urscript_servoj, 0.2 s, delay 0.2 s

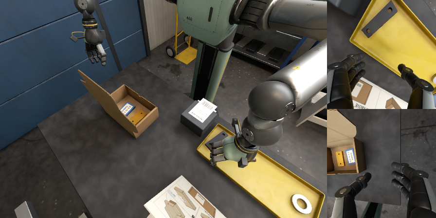R joints 127 49 -120 104 -66 17 -125, 589 -250 179, 25 17 -95, 4 -98 -17, 47, tips 0 -33 144, 23 31 146, 0 32 147, -23 31 146. L joints 124 56 -134 86 -76 19 60, 545 464 89, 0 0 -100, -56 83 0, 77, tips 0 49 145, 23 -46 146, 0 -46 147, -23 -46 146. Torso joints 714. Base. Camera 796 423 632, -38 -42 -82, -69 72 -5
servoj([2.2187, 0.8506, -2.0933, 1.8131, -1.1474, 0.2941, -2.1771]) # right
rq_move(160) # right
set_thumb([0.000, -0.033, 0.144]) # right
set_index([0.023, 0.031, 0.146]) # right
set_middle([0.000, 0.032, 0.147]) # right
set_ring([-0.023, 0.031, 0.146]) # right
servoj([2.1580, 0.9730, -2.3333, 1.4943, -1.3306, 0.3370, 1.0385]) # left
rq_move(99) # left
set_thumb([0.000, 0.049, 0.145]) # left
set_index([0.023, -0.046, 0.146]) # left
set_middle([0.000, -0.046, 0.147]) # left
set_ring([-0.023, -0.046, 0.146]) # left
set_torso([0.714])
set_base([0.000, 0.000, 0.0000])

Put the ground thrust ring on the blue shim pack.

servoj([2.2186, 0.8495, -2.0935, 1.8120, -1.1477, 0.2942, -2.1773]) # right
rq_move(159) # right
set_index([0.023, 0.032, 0.146]) # right
set_middle([0.000, 0.032, 0.146]) # right
servoj([2.1604, 1.0968, -2.3995, 1.2592, -1.3726, 0.3261, 0.9267]) # left
rq_move(100) # left
